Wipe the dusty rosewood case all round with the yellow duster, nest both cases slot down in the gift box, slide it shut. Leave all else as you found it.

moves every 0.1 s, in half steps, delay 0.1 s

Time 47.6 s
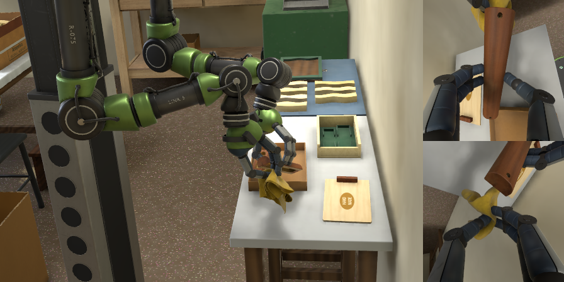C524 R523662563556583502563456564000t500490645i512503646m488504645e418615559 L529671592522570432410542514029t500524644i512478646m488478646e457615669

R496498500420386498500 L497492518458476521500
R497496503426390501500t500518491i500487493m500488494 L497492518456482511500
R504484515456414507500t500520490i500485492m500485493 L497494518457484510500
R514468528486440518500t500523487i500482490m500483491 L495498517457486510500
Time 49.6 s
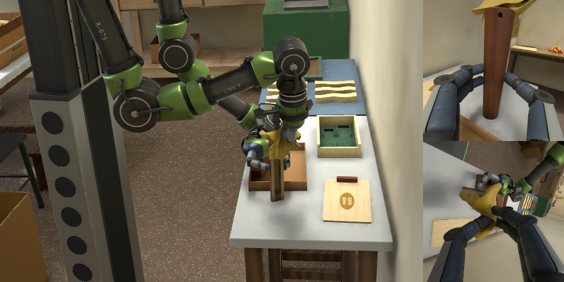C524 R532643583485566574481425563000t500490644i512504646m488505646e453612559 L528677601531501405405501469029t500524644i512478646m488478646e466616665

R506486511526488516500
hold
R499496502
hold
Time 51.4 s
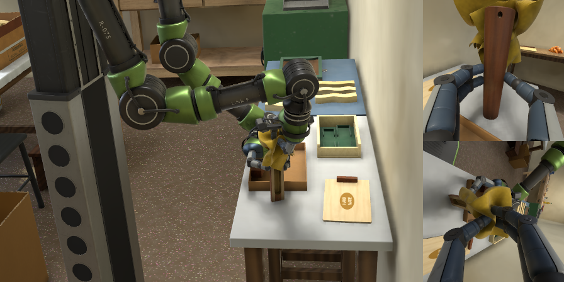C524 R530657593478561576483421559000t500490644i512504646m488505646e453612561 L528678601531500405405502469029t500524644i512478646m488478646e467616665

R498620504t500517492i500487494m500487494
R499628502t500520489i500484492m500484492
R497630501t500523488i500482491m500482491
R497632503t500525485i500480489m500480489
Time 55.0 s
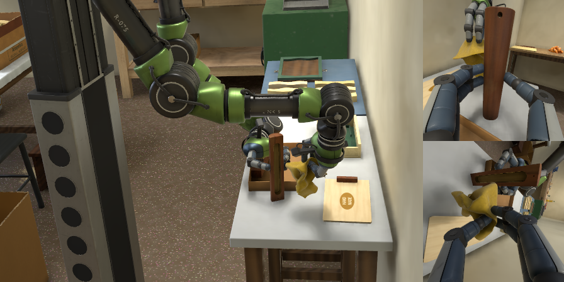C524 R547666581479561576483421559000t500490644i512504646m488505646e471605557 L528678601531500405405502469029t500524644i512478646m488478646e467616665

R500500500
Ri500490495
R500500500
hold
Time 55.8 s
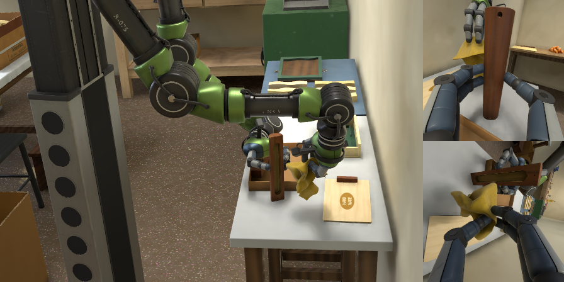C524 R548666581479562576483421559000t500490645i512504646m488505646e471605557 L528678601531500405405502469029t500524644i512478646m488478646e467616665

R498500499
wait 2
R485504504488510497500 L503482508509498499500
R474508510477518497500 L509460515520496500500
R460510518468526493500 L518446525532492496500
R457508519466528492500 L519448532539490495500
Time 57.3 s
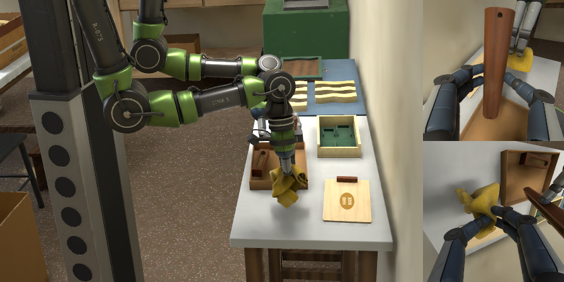C524 R533672587517589543509455589000t500490645i512504646m488505646e438615563 L539663616543551426410527466029t500524644i512478646m488478646e445614666

R458514517477534482500 L533470540548492495500
R457514519480536481500 L535472541546492494500
R458516517481536479500 L536472544546492494500
R460514518485540480500 L537476546548492495500
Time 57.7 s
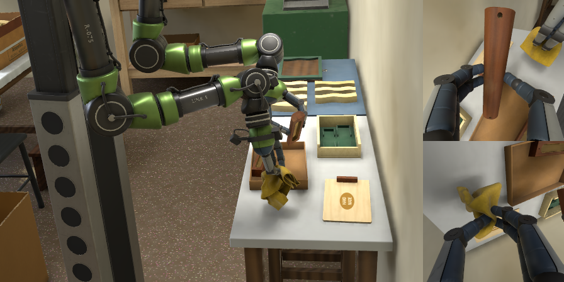C524 R526674590534590526523465591000t500490645i512504646m488505646e429616561 L544659623548568444412538471029t500524644i512478646m488478646e447614667

R471508512506564492500 L538478549548494495500
R484504506533590505500 L541480550548494495500
R496500500552612516500t500514493i500489494m500489494 L545486557548496495500
R498500499561618520500t500517491i500486493m500486493 L552492562550498495500
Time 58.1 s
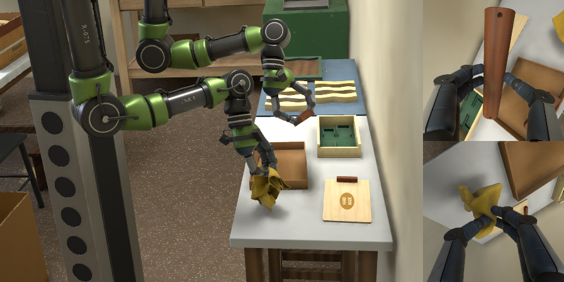C524 R522676592545588514555460573000t500490645i512504646m488505646e428616561 L551656632552579467415548480029t500524644i512478646m488478646e454615667

R498500499563620521500t500520490i500484492m500484492 L558502573550500495500
R498498499563622521500t500522488i500482491m500482491 L566510580547500496500
R498498499563622521500t500525486i500480489m500480489 L570524591542504498500
R496498498563622521500t500527484i500478488m500478488 L574536597537506501500
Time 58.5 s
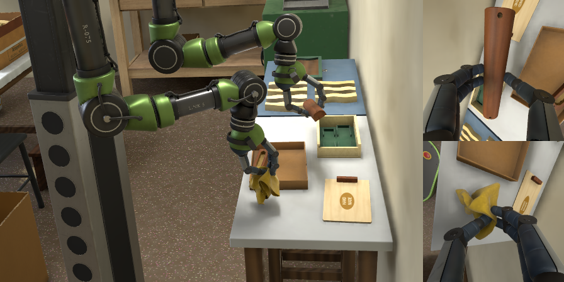C524 R522676592545588514589454503000t500490644i512504646m488505646e429616561 L562656645554584490416553494029t500524644i512478646m488478646e464616665

R496498498564622519500 L574550597527510503500
R496498498564622519500 L574560597518512503500
R498498499564622519500 L571568594509514504500
R497500501564622519500 L569574593505516504500
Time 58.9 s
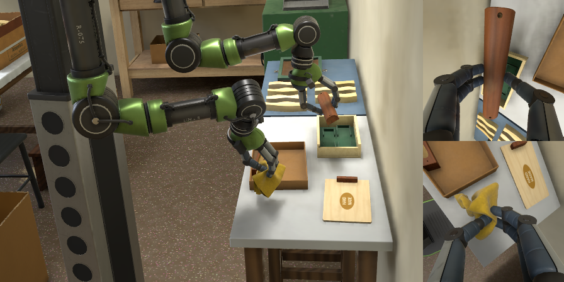C524 R522676591545588514568476431000t500491644i512503646m488504646e423616560 L574665662552585499415552507029t500524644i512478646m488478646e476615665

R497500501564622519500i500479488 L564580589500516504500
R496502498560616517500 L558582582498514504500
R495520491539584515500 L540584559497510503500
R494540484519546512500 L521578533
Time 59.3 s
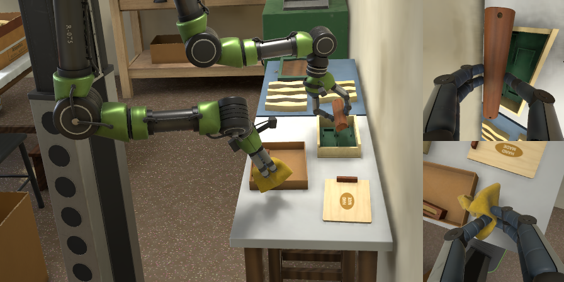C524 R522676591544589514507512401000t500491644i512503646m488504646e413615560 L585679677549587495414550514029t500524644i512478646m488478646e489612668

R496558479502516510500 L506556511
R497562477496504509500t500522488i500483491m500482491 L499530502
R496564474494500508500t500516492i500487494m500487494
R495564476493500510500t500512495i500491496m500490496
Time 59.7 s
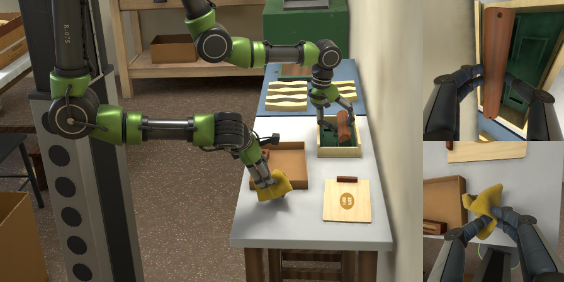C524 R522685588540591512493516401000t500491644i512503646m488505646e416615560 L587688679549587493414549515029t500524644i512478646m488478646e491611669

R495564476493500510500m500490495
R496560479493500510500
R498540484
R498520490
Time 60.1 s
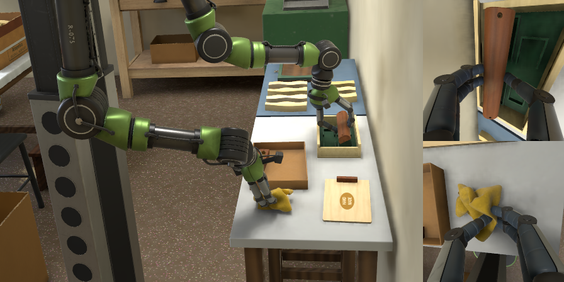C524 R521696584534594508493512401000t500490645i512504646m488505647e421615561 L587688679549587493414549515029t500524644i512478646m488478646e491611669

R497506497
hold
hold
hold
hold
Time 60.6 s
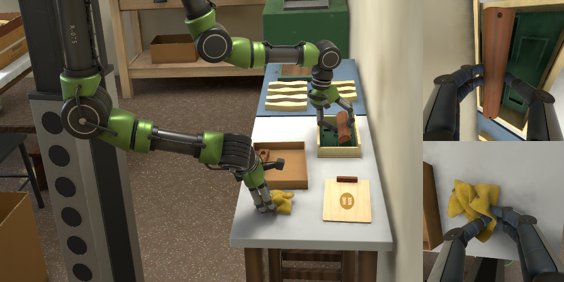C524 R521698584534594508493511401000t500490645i512504646m488505647e421615561 L587688679549587493414549515029t500524644i512478646m488478646e491611669

L498496499
hold
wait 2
L500508500499502508500
L504516500496502514500
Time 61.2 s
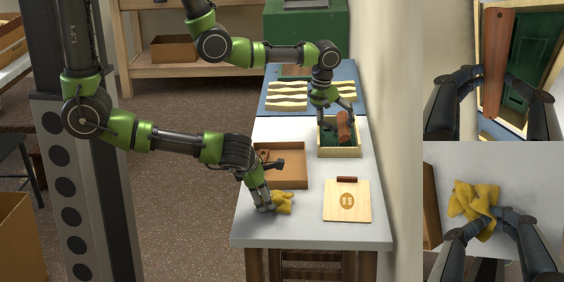C524 R521698584534594508493511401000t500490645i512504646m488505647e421615561 L587688679549587493414549515029t500524644i512478646m488478646e492611669

L507524499496500520500
R498500499 L507524499495500522500
L503522497497500518500
L501516498499500513500
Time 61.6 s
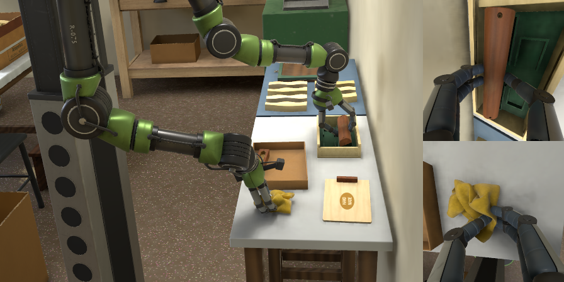C524 R521698583533594508493511401000t500490645i512504646m488505647e421615561 L589692679538592490409539514029t500524644i512478646m488478646e502607671

L498512499
L497508501
L496504505
L499502508
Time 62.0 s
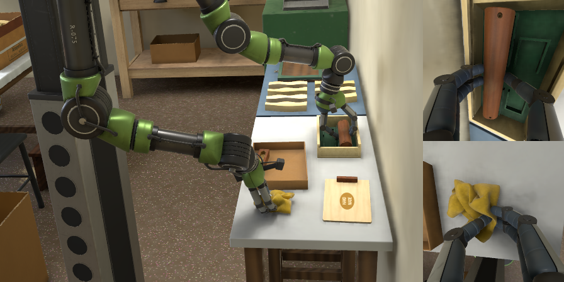C524 R521698583534594508493511401000t500490645i512504646m488505647e421615561 L588695679535593491408536514029t500524644i512478646m488478646e505606671

L498500506505500498500
L497502501510500498500
L497502497510500498500
hold
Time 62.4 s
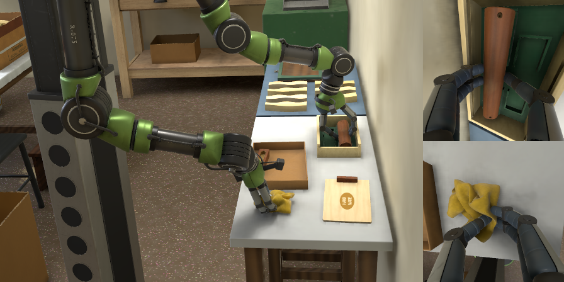C524 R521698583533594508493511401000t500490645i512504646m488505647e421615561 L588695680536593493408536516029t500524644i512478646m488478646e504606670

hold
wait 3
Rt500510495i500493496m500493496 L498496499t500485495i500511496m500512496
Rt500499499i500505499m500504499 Lt500499500i500501500m500501500
Rt500487500i500517500m500517500 L494494499500498504500t500501500i500499500m500499500
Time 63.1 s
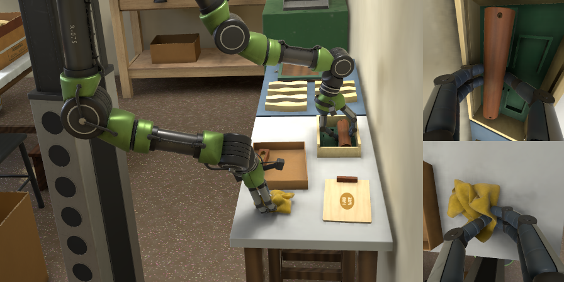C524 R521698583534594508493511401000t500490644i512504646m488505646e421615561 L588695680536593495408537516029t500524644i512477646m488478646e504606670

R498494499t500483501i500521500m500520500 L491494501499496508500t500503500i500498500m500498500
R498474499t500483502i500519501m500519501 L491494501500496515500i500497500m500497500
R496448498t500491501i500511501 L490494502502498520500t500502500
R494428499501500492500t500497500i500504500m500504500 L493494501503500523500t500499500
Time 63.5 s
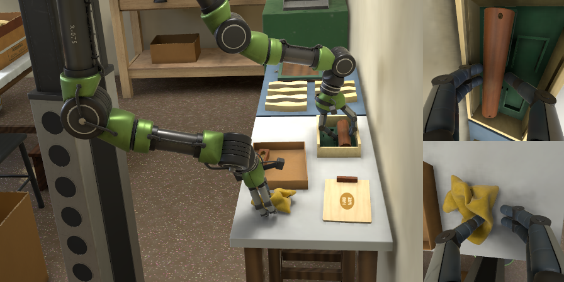C524 R521696583534594508493511401033t500474645i512524646m488524647e419615561 L587695680531595495406531514036t500527644i512474646m488474646e507604671

R489422500503500482500 L491496501504500521500t500499500i500499500m500499500
R484426502508500471500 L491498501504500517500t500501501i500498500m500498500
R482436501509500465500 L491500501503500512500m500497500
R485458500507500473500 Li500498500
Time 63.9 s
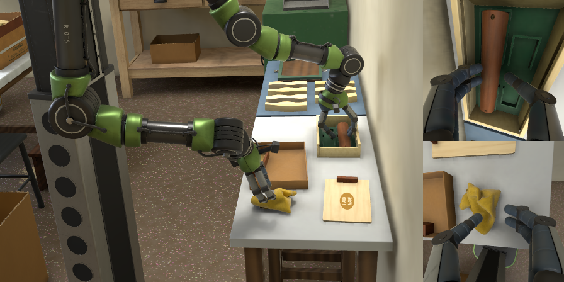C524 R520682584546588511495515401036t500473645i512526646m488526647e409614561 L586695680519598497403519515038t500528645i512473646m488473646e514600671

R492478499 L496494498i500498500
L498476499498500488500
L498452499498500475500t500501500
L491432501501500463500
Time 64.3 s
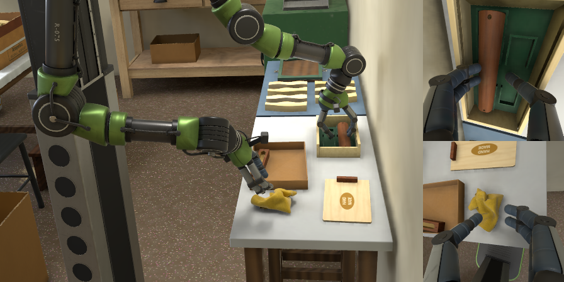C524 R519679584551585513496517402036t500473645i512526646m488526647e406613561 L586693680521598497403521515040t500529645i512471646m488471646e509603670

L485420500507498459500
L480416500512498457500
L481416498516496457500
L485434500512496466500t500501500
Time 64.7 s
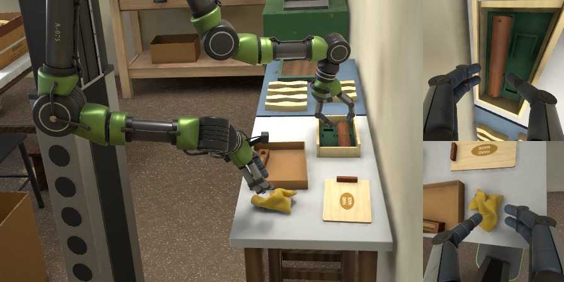C524 R519679584551585513496517402036t500473645i512526646m488526647e406613561 L584678680545589503412544516041t500529645i512471646m488471646e489612668

L492460499509498480500
hold
hold
hold
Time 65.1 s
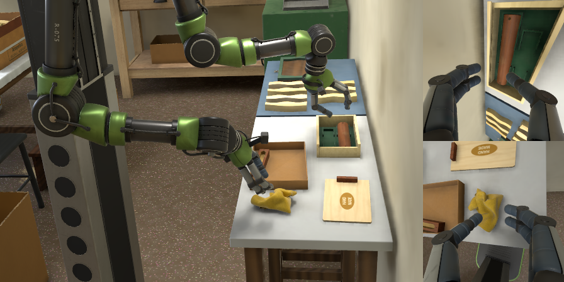C524 R519679584551585513496517402036t500473645i512526646m488526647e406613561 L584673680552585506416551517042t500530645i512471646m488471646e483613667

hold
L496498500
hold
R496498500 L496498500
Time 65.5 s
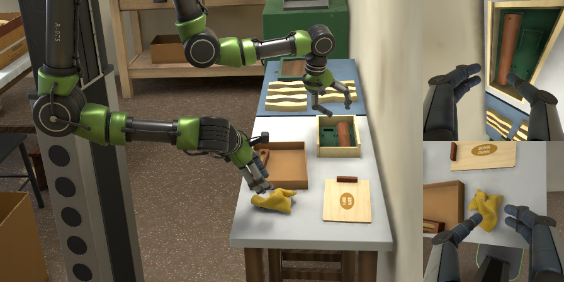C524 R519679584551585513496517402036t500473645i512526646m488526647e406613561 L583673680552585506416551517042t500530645i512471646m488471646e483614667

hold
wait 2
Lt500501501i500498501m500498501
Lt500515503i500485503m500484503
Lt500539500i500464500m500458499
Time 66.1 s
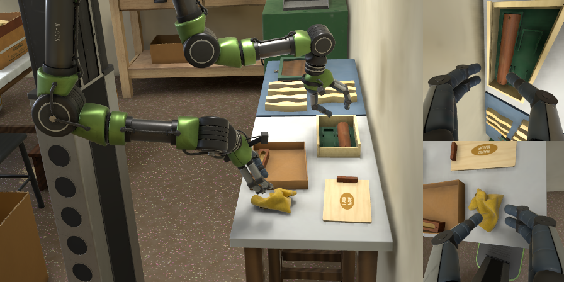C524 R519679584551585513496517402036t500473645i512526646m488526647e406613561 L583673680552585506416551517044t500531646i512470647m488470647e483614667

Lt500559489i500446492m500443491
Lt500556481i500444483m500444481
Lt500537482i500458481m500463482
Lt500519487m500480487
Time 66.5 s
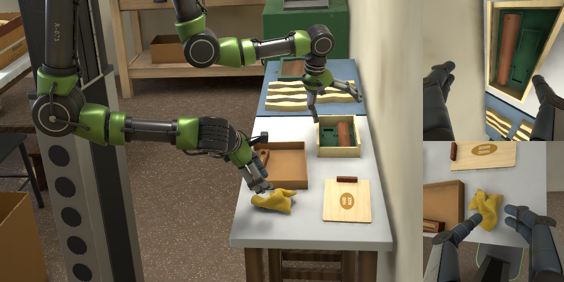C524 R519679584551585513496517402036t500473645i512526646m488526647e406613561 L583673680552585506416551517126t500591636i512413639m488411638e483614667

Lm500492493
hold
Rt500498501i500501501m500501501
Rt500484503i500516503m500515503 Li500499499m500499499
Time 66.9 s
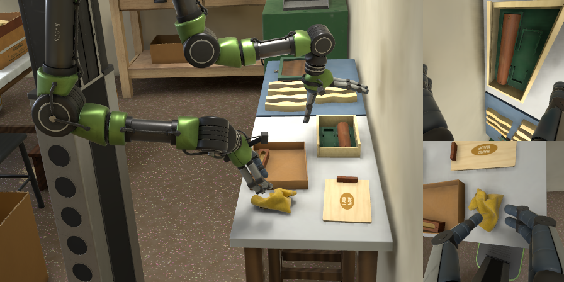C524 R519679584551585513496517402036t500473645i512526646m488526647e406613561 L583673680552585506416551517126t500603627i512398629m488399630e483614667

Rt500460500i500538500m500543499
Rt500439489i500555493m500564488
Rt500442481i500560481m500554485
Rt500462482i500543481m500538482
